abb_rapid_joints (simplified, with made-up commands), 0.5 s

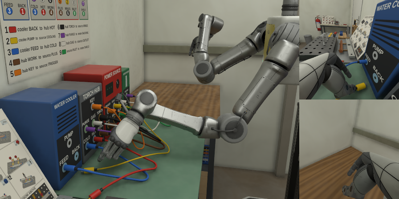R joints 57 -5 49 131 -42 -116 6, 504 -441 293, 37 21 -91, 43 -90 -3, 18, tips 15 27 134, 16 75 136, 7 47 80, -11 43 71. L joints 26 18 14 79 -26 -75 103, 687 587 70, 60 9 -79, 19 -98 2, 11, tips 15 -31 134, 17 -70 136, 7 -47 81, -11 -43 71. Torso joints 740. Base. Camera 330 1410 507, 22 -94 -27, -97 -23 0
T_ROB_R: MoveAbsJ [56.8,-5.1,49.1,130.9,-41.6,-115.8,6.0], v10, fine, tool0;
T_ROB_R: g_MoveTo 17.6;
T_ROB_R: Set_thumb [14.8,27.4,133.8];
T_ROB_R: Set_index [16.4,75.4,135.5];
T_ROB_R: Set_middle [6.7,46.9,80.3];
T_ROB_R: Set_ring [-10.5,43.3,71.3];
T_ROB_L: MoveAbsJ [25.5,18.1,14.0,79.2,-26.0,-75.3,103.5], v10, fine, tool0;
T_ROB_L: g_MoveTo 10.8;
T_ROB_L: Set_thumb [15.4,-31.4,134.4];
T_ROB_L: Set_index [16.6,-69.8,135.8];
T_ROB_L: Set_middle [6.7,-47.1,80.6];
T_ROB_L: Set_ring [-10.9,-43.5,71.4];
Set_torso [740.2];
Set_base [0.0,0.0,0.0];

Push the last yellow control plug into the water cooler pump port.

T_ROB_R: MoveAbsJ [56.9,-5.0,49.1,131.0,-41.6,-115.9,5.9], v10, fine, tool0;
T_ROB_R: Set_thumb [14.6,27.5,133.8];
T_ROB_R: Set_index [16.0,75.5,135.9];
T_ROB_R: Set_middle [6.7,47.0,80.0];
T_ROB_R: Set_ring [-10.5,43.3,71.1];
T_ROB_L: MoveAbsJ [30.1,18.9,12.4,61.6,-28.4,-64.4,111.2], v150, fine, tool0;
T_ROB_L: g_MoveTo 12.5;
T_ROB_L: Set_thumb [15.4,-30.5,134.4];
T_ROB_L: Set_index [16.6,-71.4,135.8];
T_ROB_L: Set_middle [6.6,-46.9,80.7];
T_ROB_L: Set_ring [-10.8,-43.6,71.2];
